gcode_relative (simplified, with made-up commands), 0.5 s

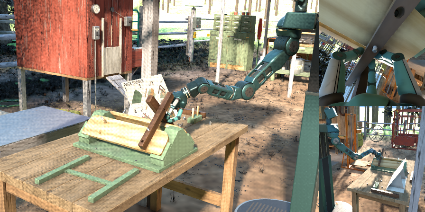R 458 595 150, 10 75 -65, -99 9 -4, 21, tips 0 -30 154, 11 6 148, -11 6 148. Base. Camera -381 2082 641, 50 -83 -25, -85 -52 4

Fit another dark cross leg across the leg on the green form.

G91 G1 X0.0 Y0.0 Z0.0 A0.0 B0.0 C0.0 S51.9
M100 (thumb) 0.0 -9.1 -0.7
M100 (index) 18.4 9.9 3.2
M100 (middle) -18.5 9.9 3.2
